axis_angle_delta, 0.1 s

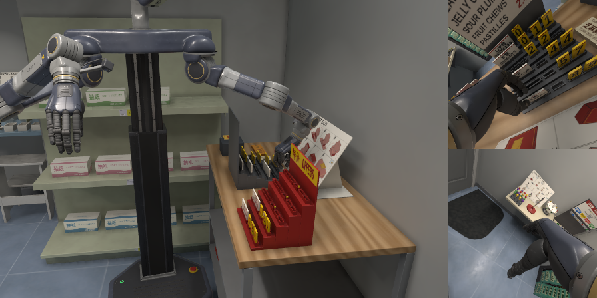R 532 -191 415, 0 0 -100, 100 0 0, 96, tips 15 -12 123, 21 106 124, 4 106 125, -13 107 122, -28 104 102. L 85 584 82, 1 9 -100, 12 99 9, 13, tips 15 -33 124, 23 -61 125, 6 -61 126, -10 -41 66, -21 -40 59. Base. Camera 1415 -48 700, -91 24 -35, 25 97 1

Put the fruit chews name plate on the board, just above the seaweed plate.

right position: 0.0 0.0 0.0; rotation: 0.85 -0.52 0.04 0.1
left position: 0.0 -0.1 0.0; gripper: 1.3; thumb: 0.0 0.0 0.0; index: 0.0 0.1 0.1; middle: 0.0 0.0 0.0; ring: 0.0 0.0 0.0; little: 0.0 0.0 0.0
base: 0.0 0.0 0.0
